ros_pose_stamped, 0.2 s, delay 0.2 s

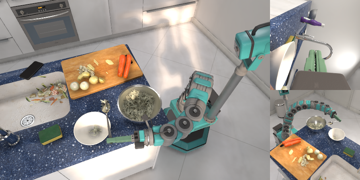R 710 284 1002, 97 -25 0, 4 16 99, 1. Camera 711 583 1695, -21 -57 -79, -94 35 0
pose: {position: {x: 0.7100, y: 0.2841, z: 1.0021}, orientation: {x: 0.521, y: 0.478, z: 0.383, w: 0.594}}
gripper: {position: 0.0014}

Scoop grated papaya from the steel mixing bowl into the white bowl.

pose: {position: {x: 0.7351, y: 0.3078, z: 0.9993}, orientation: {x: 0.487, y: 0.518, z: 0.499, w: 0.496}}
gripper: {position: 0.0000}
